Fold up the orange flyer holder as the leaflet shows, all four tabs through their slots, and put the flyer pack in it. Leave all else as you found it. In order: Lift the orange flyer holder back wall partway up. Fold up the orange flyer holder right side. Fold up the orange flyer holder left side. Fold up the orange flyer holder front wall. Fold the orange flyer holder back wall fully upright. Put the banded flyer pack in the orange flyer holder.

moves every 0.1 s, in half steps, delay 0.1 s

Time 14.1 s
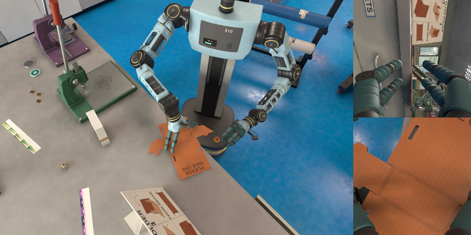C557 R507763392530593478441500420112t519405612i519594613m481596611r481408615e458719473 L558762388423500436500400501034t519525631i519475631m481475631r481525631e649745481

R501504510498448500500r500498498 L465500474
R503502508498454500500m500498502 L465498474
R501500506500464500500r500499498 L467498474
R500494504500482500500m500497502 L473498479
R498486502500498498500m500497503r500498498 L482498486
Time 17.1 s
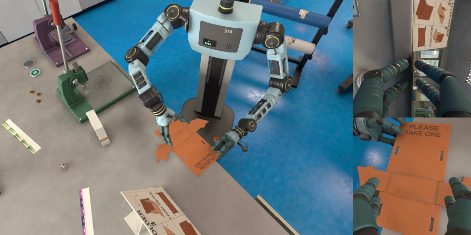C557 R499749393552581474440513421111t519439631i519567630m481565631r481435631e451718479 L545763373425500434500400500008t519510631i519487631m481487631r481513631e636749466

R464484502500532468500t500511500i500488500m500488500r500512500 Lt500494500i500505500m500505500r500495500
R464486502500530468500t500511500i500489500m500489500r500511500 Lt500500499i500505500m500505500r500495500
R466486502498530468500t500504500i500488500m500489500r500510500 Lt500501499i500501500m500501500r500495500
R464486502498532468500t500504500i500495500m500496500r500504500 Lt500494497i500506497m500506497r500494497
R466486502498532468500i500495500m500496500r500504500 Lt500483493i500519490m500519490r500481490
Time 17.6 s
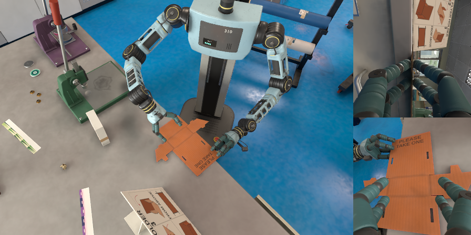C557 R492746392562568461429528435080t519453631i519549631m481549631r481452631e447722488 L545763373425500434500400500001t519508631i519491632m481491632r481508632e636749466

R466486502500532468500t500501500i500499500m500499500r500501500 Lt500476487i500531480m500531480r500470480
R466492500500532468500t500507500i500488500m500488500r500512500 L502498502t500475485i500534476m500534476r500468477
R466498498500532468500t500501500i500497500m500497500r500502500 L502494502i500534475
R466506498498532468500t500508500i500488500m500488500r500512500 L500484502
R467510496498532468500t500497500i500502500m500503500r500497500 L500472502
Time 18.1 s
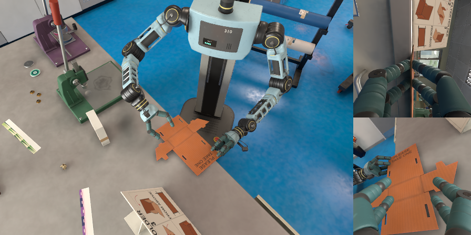C557 R485744392565554447424544452068t519458631i519542631m481542631r481458631e444725496 L545762373425500434500400500000t519505630i519492631m481492631r481505630e636749466

R467514496498532468500i500503500 L500458500500502500500
R467514496500532468500 L500448498
R469514498500530470500 L500442496
R471512498499528472500 L498442496498504502500
R480510499500520480500 L500452498
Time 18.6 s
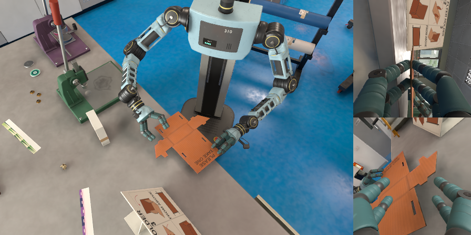C557 R478746390562538432428562469073t519455631i519544631m481544632r481456631e445730505 L544753372424500435500400500000t519505630i519492631m481492631r481505630e641745462

R488506500498514486500 L500462500
R494502501
L500488502
L502494500500500500500
hold
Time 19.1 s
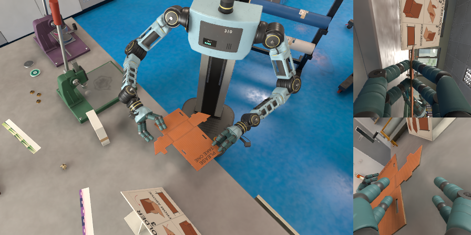C557 R476747390560534428430566473073t519455631i519544631m481545632r481456631e446732507 L544748372423500436500400500000t519505630i519492631m481492631r481505630e643743459

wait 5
R502500502
hold
hold
R511498493 L500498502
R520496481 L500496502502500498500
R537494461 L500496502503500496500
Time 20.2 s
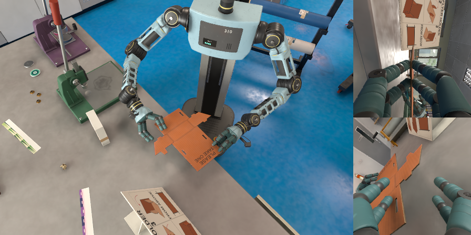C557 R476748390560534428430566473073t519455631i519544631m481545632r481456631e446732506 L544748372423500436500400500000t519505630i519492631m481492631r481505630e643743459

R550494445498500502500 L502496502503500494500
R550498445495500507500 L502500502503500494500
R543500454490496513500 L502506502503500496500
R529506474483492522500 L500514502
R515512492477488529500 L500522504
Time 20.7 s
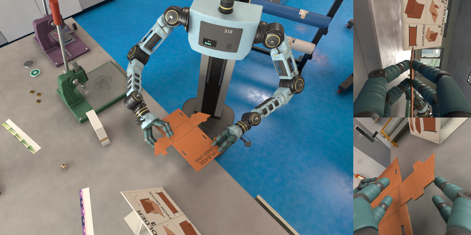C557 R484747380560534427428563471073t519455631i519544631m481545632r481456631e450733497 L544748372423504436497400498000t519505630i519492631m481492631r481505630e645741457

R506514503472486534500 L500526504t500477486i500534475m500534475
R503514508470484536500 L500528504
R505512509470482536500 L500528502
R507512511470482536500 L500530502
R510512513470482536500 L500530502
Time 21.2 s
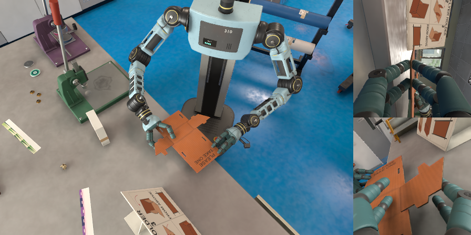C557 R486750380559534427420540454073t519455631i519545631m481545632r481456631e452734497 L544753372424505436496400497000t519505630i519492631m481493631r481505630e643743458

R512512515470484536500 L500530502
R514512516470484536500 L500530502
R516512518472482536500 L500528502500500498500
R521508520472482536500i500499499r500499499 L500522502498500496500
R525506523472484534500 L500512502493500493500
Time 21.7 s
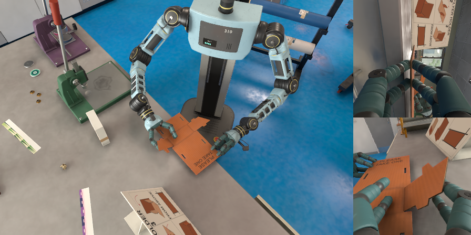C557 R489753382559534427421509440074t519455631i519545631m481545632r481456631e452736499 L544759372423504436496400498000t519505630i519492631m481493631r481505630e640745461

R530504529474486532500i500498500 L499492504484500486500
R534500530477486527500 L497474504475500481500
R532498530482490520500 L495458507469500476500
R527496525488492514500 L493450511464500472500
R518498518493494509500r500500501 L492446513462498468500
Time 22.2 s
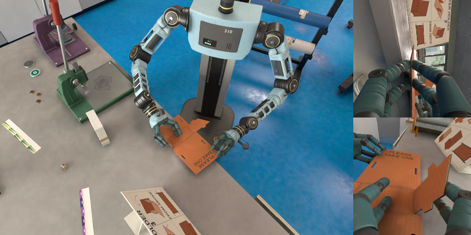C557 R494753387559534427428482433073t519455631i519545631m481545632r481455631e451737503 L544758372424505436487401509000t519504630i519492631m481493630r481505630e641745461

R511500511 L490444515462498468500e514484486
L486444518462500468500
Rr500496500 L482448520462500468500t500478487i500535474m500533476
Rr500495500 L481450525462500468500
Rr500494500 L479452527460500469500
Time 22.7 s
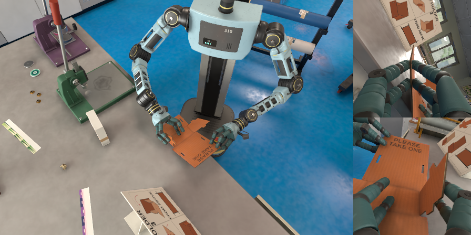C557 R496753389560534427430477432073t519455631i519545631m481545632r481460631e451737505 L542747375425504434466412533000t519504630i519492631m481493630r481506630e644741457

Rr500493500 L477454529460500469500e512472468
Rr500492500 L474456532460502469500e511468462
Rr500491500 L472460534462502468500e511462456
Rr500491499 L472464536462500468500e506462455
L470466538462500470500e502462453
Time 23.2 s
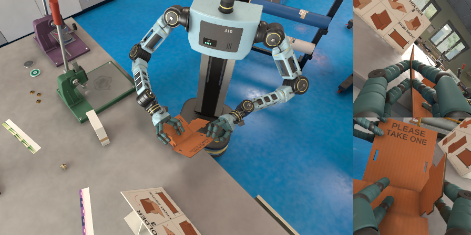C557 R496753389560534427430477432073t519455631i519544631m481545632r481458632e451736505 L537738381425503433449433554000t519504630i519492631m481493630r481506630e647736451

Rr500492499 L472470536464500470500e499464456
Rr500492499 L476478531471500475500e495470462
L483486522478500483500e495478472
L488492516487500490500
hold
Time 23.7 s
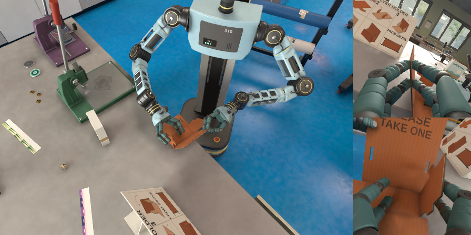C557 R496753389560534427430477432073t519455631i519544631m481545632r481456631e451737505 L532732387426501433439456566000t519504630i519492631m481493630r481506630e647729443

hold
hold
hold
R500500504498500502500 L497498504498500498500
R502500504497500504500 L495498507493500495500e497494490
R502498504495500509500 L490494513489500491500
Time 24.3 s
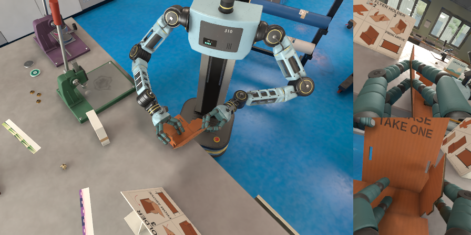C557 R496753389560534427430477432073t519455631i519544631m481545632r481455631e451737505 L532732388426501433438460568000t519504630i519492631m481493630r481506630e647728442

R503498506493500511500 L486494516486500488500e492486481
R503498506493500509500 L486494518486500488500e492486481
R502500504493500507500 L486494516486500488500e492486481
R502500504495500507500i500500501 L488496516487500490500t499479488i500535473r500469477e492488483
R500500504 L486496516487502490500e490488483
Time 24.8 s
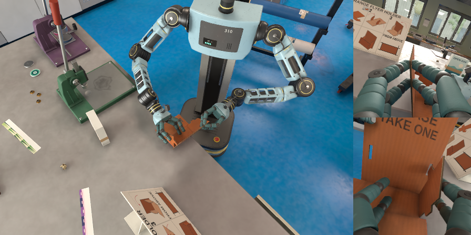C557 R497752390558534426431471433073t519455631i519544631m481545632r481455631e451736506 L529731390426501433436470570000t519504630i519492631m481493630r481506630e645726439

R495498507r500495500 L486496516487502490500e490488483
R488496514i500499500 L486498516486500488500e488488483
R472488534e486494532 L488500514489500489500e490488483
R461482555498500502500r500497499e474486554 L490500513491500493500e490488485
R475478576496498502500r500501500 L493502509493500495500e492490487
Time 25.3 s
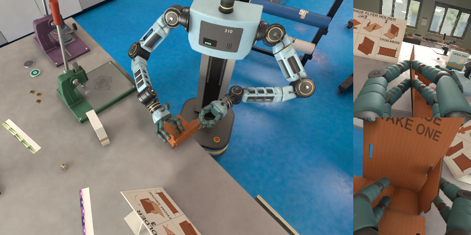C557 R495752391557534425432468434073t519455631i519545632m481545632r481451631e449736508 L527729393426500433434481573000t518504631i519492631m481493630r481506630e644723436

R501480589495494505500i500499499r500504500 Le495490489
R542486592493490509500r500505500
R572494590490488513500i500500499 L498504502e497488490
R589508582484486520500i500501500
R590522571479484527500
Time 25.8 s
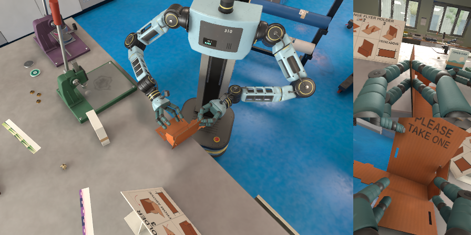C557 R497749408558534426436462433072t519455631i519544631m481545632r481454631e444731522 L526729394426499433434485573000t518504631i519492631m481493630r481506630e643721434

R580542557474482532500
R566556542472482534500
R555564519474482532500
R550560496477486527500e519524475
R552544467486490518500
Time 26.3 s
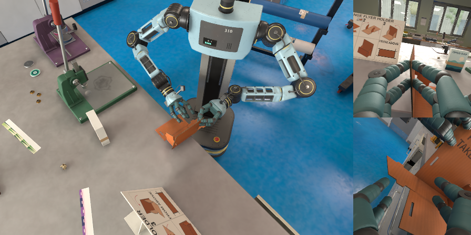C557 R512757418559534427454440435073t519455631i519545631m481545632r481455631e446733527 L526729394426499433434485573000t518504631i519492631m481493630r481506630e643720433

R554526449495496509500
R544508450505502495500
R532496464514508484500
R514490480521512473500
R503488492526516467500
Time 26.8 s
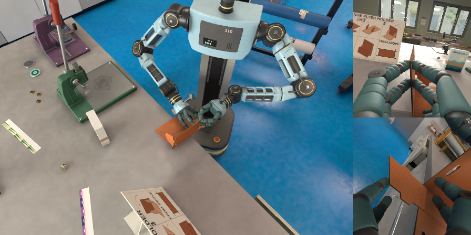C557 R521762410559534427458436436073t519455631i519545631m481545632r481455631e454741519 L526729394426499433434485573000t518504631i519492631m481493630r481506630e643720433

R496486499530516464500
R492484499530518462500
R490482499530518462500
R488482498532518462500
R487480494532518462500t500501499
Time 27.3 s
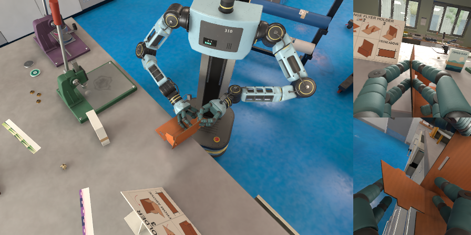C557 R521760409559534427438462432074t519454631i519545631m481545632r481455631e457744519 L526729394426499433434485573000t518504631i519492631m481493630r481506630e643720433

R485480492530518464500
R482480488530518464500t500502500
R480480486530518464500
R473482481530518464500
R471484477528516466500t500502500
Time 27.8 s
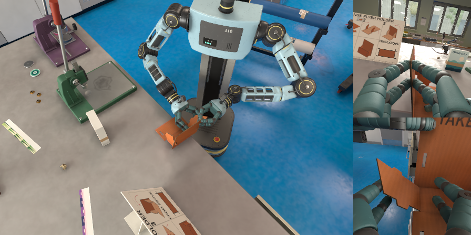C557 R518756407559534427424494435074t519455631i519545631m481545632r481455631e460746519 L526729394426499433434485573000t518504631i519492631m481493630r481506630e643720433

R467488476523514471500t500502500 Lt500479488i500536472
R465492476519512475500
R469494480514508482500
R476498483509506489500
R485500490
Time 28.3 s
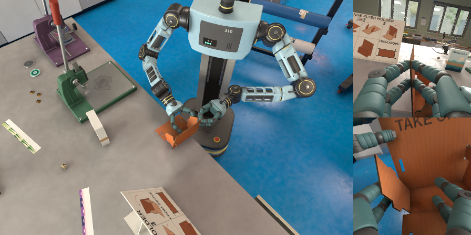C557 R512753403559534427420519444073t519456631i519545631m481544632r481455631e461746516 L526729394426499433434485573000t519504631i519492631m481493630r481506630e643720433

R491500495502502498500m500501499
Rm500502499
Rt500501501m500503499
Rm500504500
Rm500504500
L498504502500500498500
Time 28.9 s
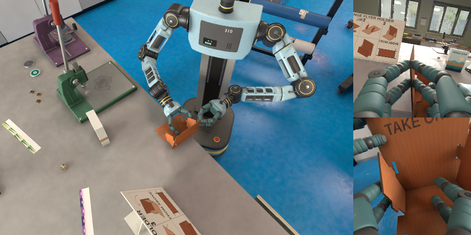C557 R510753401559534427419522445072t519456632i519545631m481543631r481455631e460746515 L526729394426499433434485573000t519504631i519492631m481493630r481506630e643720433

R500500500502500498500m500504500
R498500500505500493500t500500499 L497504504498500496500e495494493
R496498499509500489500 L495502507495500495500e493490489
R496496499510500487500m500504500 L491502509493500493500e490488487
R496496499511500489500 L489502511491500491500e488490487
R498498498509500491500 L490504513491500491500e488488487
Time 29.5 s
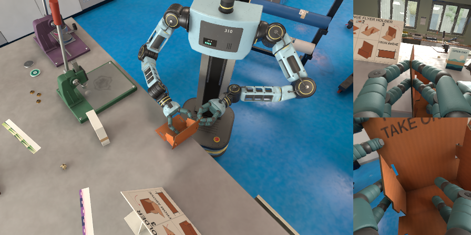C557 R509752401561534429421529446073t519456631i519545631m481544631r481455631e460746514 L525729396426499433433490574000t519504631i519492631m481493630r481506630e641718431

L488504516489500489500e486488486
L486504518487500490500e482486482
L484504520484500486500e477484481
Rt500500501m500504500 L483506522482500484500e475484479
L483506522484500484500e473480477
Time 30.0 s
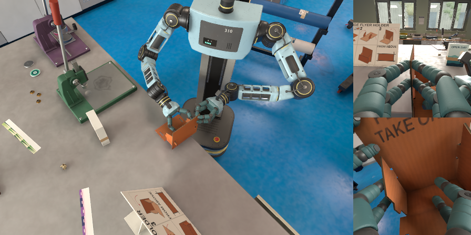C557 R509752401562534429422532447073t519456631i519545631m481544631r481455631e460745514 L523729398426498433433501574000t519504631i519492631m481493630r481506630e639716428

R498502502 L484506518486500488500e473476477
R495498509 Le479476480
R488494520 L495508505498502496500t500480489i500537471m500532477r500468476
R473488540500500500500e485494540 L502508498504502501500
R457482560498500502500t500500499m500503499 L507506491511500507500
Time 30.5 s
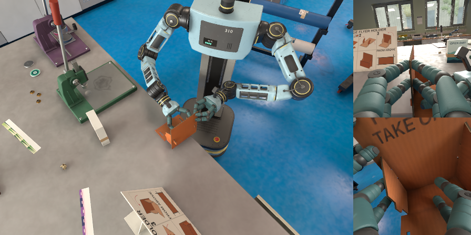C557 R508752402562534429422532447073t519456632i519545631m481546631r481455631e460745515 L521728401426497433433510574000t519504631i519491631m481493630r481506630e635711425

R446484569493498509500m500499499 L510504487515500510500
R440490570486494516500m500497500 L512502484517500510500
R441498562479490525500 L512502484513500508500
R444506553473488530500 L511502489511500507500
R449514545474490532500
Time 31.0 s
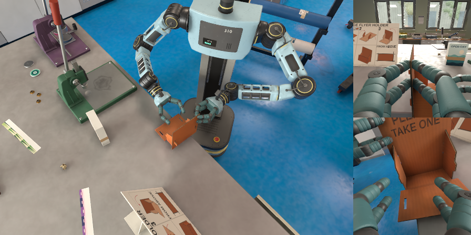C557 R497750415561534428421521443073t519456631i519545631m481545631r481455631e453740528 L523729398426499433433499574000t519504631i519492631m481493630r481506630e637711425

R455520540477490527500 L503502496
R464522531482494520500
R474520521490496513500
R485514512
hold
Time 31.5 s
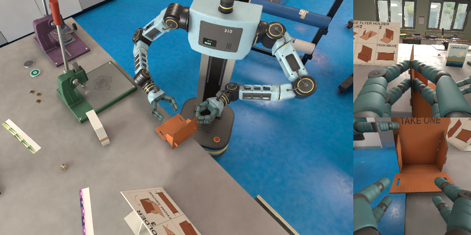C557 R489753422559534427422501437073t519456631i519545631m481545631r481455631e452737538 L524729397426499433433497574000t519504631i519492631m481493630r481506630e638710426

hold
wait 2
L500494502498500500500
L499486504498500498500e495488495
R505498495 L495470509493500495500e490474487
R512496486 L493458511491500493500e488458481
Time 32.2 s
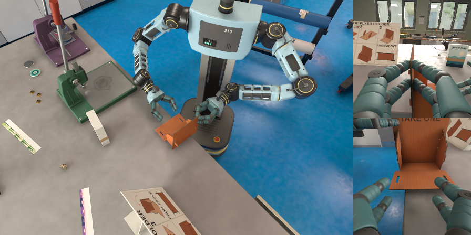C557 R489754422559534427422500437073t519456631i519545631m481545631r481455631e452737539 L523728397426499433433497574000t519504631i519492631m481493630r481506630e638710426

R523494473500498500500 L494460513491500493500e486458482
R532492462 L495472509e486462484
R530490464 L497494506e487480490
R525488471 L499516504e489494493
R518484482 L500530502e490506497
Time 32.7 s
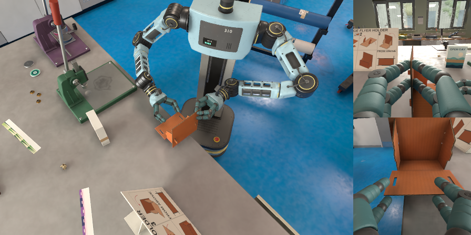C557 R493753416560534428423500436073t519456631i519545631m481545631r481455631e452738532 L522722399426499433433503574000t519505631i519492631m481493630r481506630e636703422

R514480486 L500540504e492512499
R516472484 L500536504
R520464479r500500501 L500530504
R527458470 L500518502
R532456466 L502510502
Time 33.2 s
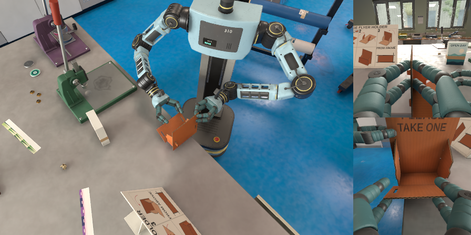C557 R496749412560535428423500436073t519456631i519545631m481545631r481455631e452739528 L522729399426499433433503574000t519505631i519492631m481493630r481505630e634705422

R535462461
R533470462
R528480466
R523486473r500501500
R516492482
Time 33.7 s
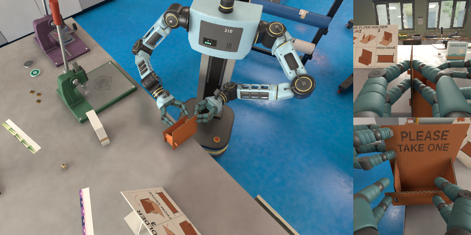C557 R502743405560535428423500436073t519456631i519545631m481545631r481455632e453740518 L522729399426498433433503574000t519505631i519492631m481493630r481505630e634705422

hold
R498496502
R488494516r500501500
R470490536e485490540
R456488554
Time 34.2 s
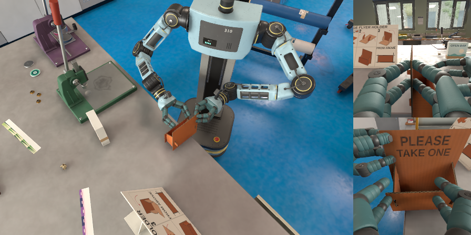C557 R503741404560535428423500436073t519456631i519545631m481545631r481455631e453741516 L522729399426498433433503574000t519505631i519492630m481493630r481506630e634705422

R454490554 L500506500
R463492543 Lt499479488i501536471m501532477r501469477
R479494527
hold
hold
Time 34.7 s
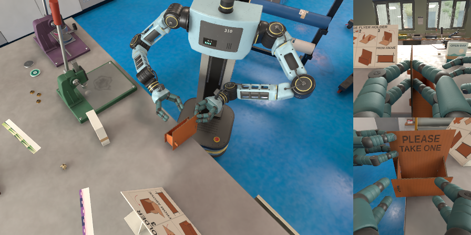C557 R496739413560534427423500437073t519456631i519545631m481545631r481456631e449737526 L522729399426498433433503574000t519505631i519492630m481493630r481506630e634705422

hold
hold
L500506500500500498500
hold
R500500500
R498500500
hold
hold
R500500500
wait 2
R494496501500504500500t500488500i500511500m500511500r500488500
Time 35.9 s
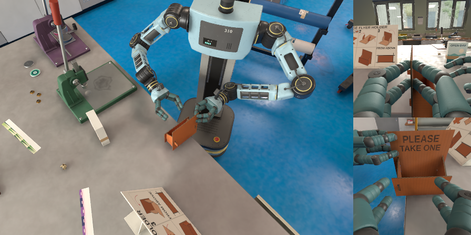C557 R495739413560534428423500436073t519456631i519545631m481545631r481456631e449737527 L522729399426498433433503574000t519505631i519492630m481493630r481506630e634705422

R486492500502510500500t500478500i500522499m500522499r500477499
R470484500504520500500t500467491i500534491m500534491r500466491 L500504500502500498500
R453476498506528499500t500472489i500530489m500530489r500470489 L500500498502502498500
R437468496508538499500r500480490 L497496490504506498500
R429464495510544499500 L492492481504512500500
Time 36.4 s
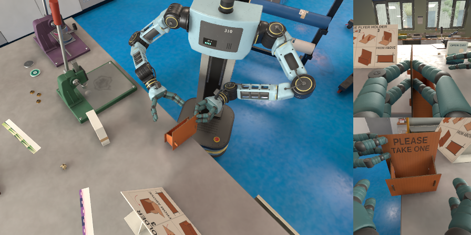C557 R490737413552536422416502445112t519422623i519577624m481577624r481423625e448735528 L522729399425499434434503575000t519505631i519492630m481493630r481506630e634705422

R423462494510548497500 L486490466502522500500
R421464494510550497500 L480490454500532500500
R419464494510552499500 L475492445500540500500
R418466492512552499500e510512481 L474494441500546500500
R420468492510550499500e509512473 L474496441500546500500
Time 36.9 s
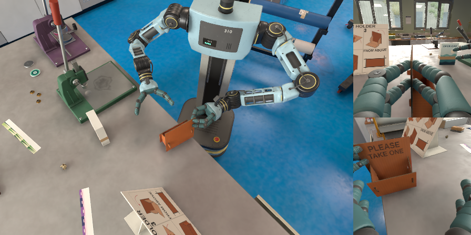C557 R473730411525542413403506475112t519418621i519583621m481583621r481417621e447734530 L517727391414499449449502586000t518505631i519492630m481493630r481506630e636702422

R424472491510546499500e506510467 L476500440500544498500e488518500
R424472489510546499500 L478504436500540496500e468492486
R422472490512548499500 L475508433500542496500e438452469
R418472490512550499500 L473508431501544496500e404428460
R416472490512552499500 L470504435501548496500
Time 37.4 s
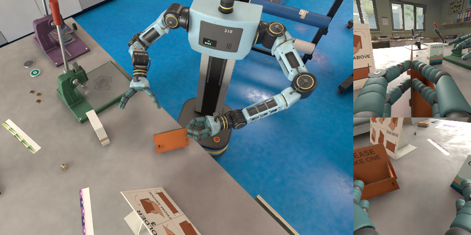C557 R457725409497549413401508508112t519418621i519583621m481583621r481417621e448735524 L512727379403497476476503597000t518505631i519492630m481493630r481505630e632701421

R416470488510552499500 L471502443501548494500
R416470488510552499500 L476502453501542494500
R418468488510550499500 L481504464500532496500
R418468488512550499500e482464434 L489508477500520498500
R420472486512550499500e474448437 L495510489
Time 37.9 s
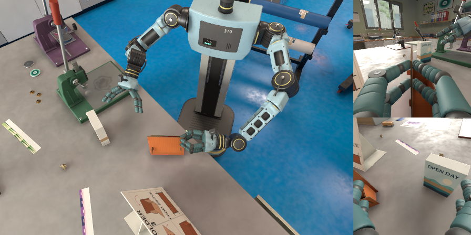C557 R439719406469555423410508542112t519418621i519583621m481583621r481417621e446733512 L506728369400500505505503600000t518505631i519492630m481493630r481506630e610693416

R421478482512550500500e469436441 L500512496500504500500
R420486474512550500500e474432437
R421496464512552499500e483434432 L502510500
R424502459510550499500e493440428
R432506456510546499500e503446429
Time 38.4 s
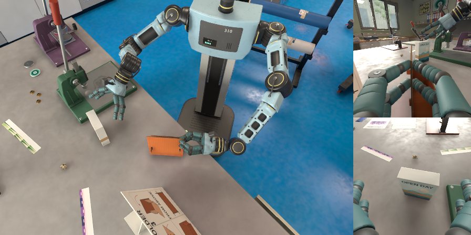C557 R422717401446562443430504571112t519418621i519583621m481583621r481417621e441721500 L505729368400499508508503600000t519505631i519492630m481493630r481506630e604695416

R445506465508536501500e506456439
R460504473506526501500e508466453
R476502483504516501500e506478471
R489502491502508500500
hold
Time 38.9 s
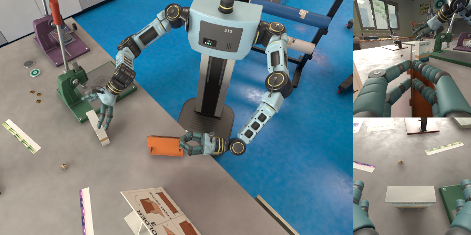C557 R412718396435564459447500585112t519418621i519583621m481583621r481417621e442713488 L505729368400499508508503600000t519505631i519492630m481493630r481506630e604695416

R500500498
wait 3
Lt499478487i501536471m501532477r501469478
R502502500t500508506i500493505m500493505r500506504 Lt499484492i501528482m501524486r501477486
R502510500t500513509i500488508m500488508r500511507 L502508500t500495498i500509496m500507497r500493497
R500522498e495498507 L502506500t500501500i500499500m500499500r500501500
R500538498t500513506i500487507m500486507r500514508e491496511 L500502502t500503500i500497500m500497500r500503500
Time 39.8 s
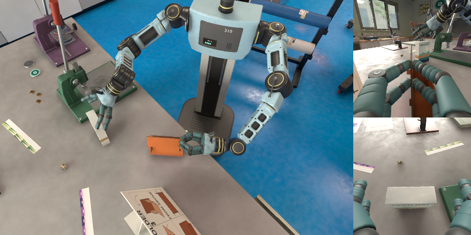C557 R412718395435564460447500585112t519424625i519578624m481578624r481421623e442712488 L505729368400499508508503600000t519505631i519492631m481493631r481506630e604695417

R498552498t500514502i500487504m500487504r500513505e490494513 L500500502t500507500i500495500m500495500r500505500
R500558498t500513502i500488503m500488503r500512504e490494517 Lt500518499i500483500m500483500r500518500
R500556502t500513500i500489501m500489501r500511501e490494515 L504494503t500517499m500485500
R502544504t500505500i500488500m500488500r500513500e491492511 L510494503500500500500t500511499i500491500m500490500r500511500
R502532504t500499500i500495500m500499500e495494507 L518496502t500503500m500497500
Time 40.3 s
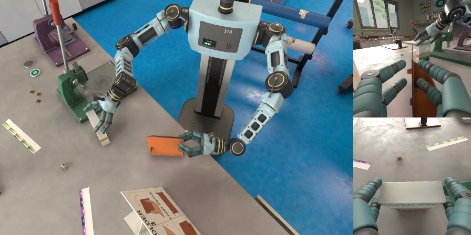C557 R412728394435564460448500585101t519443631i519560631m481561631r481438631e440711491 L505729368400500508508503600025t519520631i519479631m481480631r481520631e605695416

Rt499507502i500491503m500490503r500507503e496492502 L528498499
Rt499520502i500476504m500475504r500522504 L542502497i500501500
Rt499531501i500459502m500459502r500537503 L558500497
Rt499532500i500455500m500456500r500540501 L570500497
L580500496
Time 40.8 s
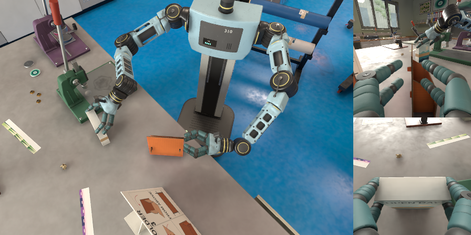C557 R412731395435564460447500585100t519443631i519560631m481559631r481443631e439709492 L512729367400500508508503600031t519523631i519476631m481477631r481523631e610694416

Rt500530501 L584500496
L578500496
R500506502e498492500 L566498496
R500496502 L544498499
R504480501 L526498499
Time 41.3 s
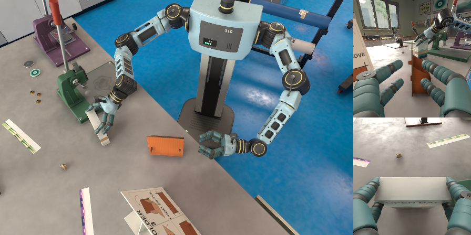C557 R412731395435564460447500585099t519444631i519559631m481559631r481443632e438709492 L527729366400500507507502600031t519523631i519477631m481477631r481523631e621691417

R512456499 L512500500
R522428497
R536406498498496500500
R548398498498492500500e503462473
R562402496500484500500e498456484
